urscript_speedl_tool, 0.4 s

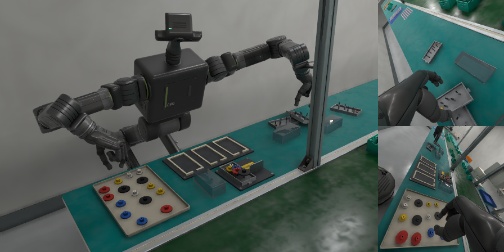R -256 539 897, 0 100 -1, 98 0 18, 9, tips 15 30 124, 15 64 126, 6 44 74, -10 40 66, -22 39 59. L 451 589 1384, -28 95 -11, -88 -30 -37, 69, tips 15 -5 124, 24 -89 125, 6 -89 125, -10 -41 66, -21 -39 59. Base. Camera 661, -3 43 90, 100 7 0

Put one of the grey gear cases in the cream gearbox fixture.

speedl(in_tool([0.000, 0.000, 0.000, 0.00, 0.00, 0.00]), a=5) # right
rq_move(231) # right
set_thumb([0.000, 0.000, 0.000]) # right
set_index([0.000, 0.000, 0.000]) # right
set_middle([0.000, 0.000, 0.000]) # right
set_ring([0.000, 0.000, 0.000]) # right
set_little([0.000, 0.000, 0.000]) # right
speedl(in_tool([0.012, 0.009, 0.050, 0.07, 0.01, 0.00]), a=5) # left
rq_move(78) # left
set_thumb([0.000, 0.000, 0.000]) # left
set_index([0.000, 0.003, 0.000]) # left
set_middle([0.000, 0.004, 0.000]) # left
set_ring([0.000, 0.000, 0.000]) # left
set_little([0.000, 0.000, 0.000]) # left
set_base([0.000, 0.000, 0.000])
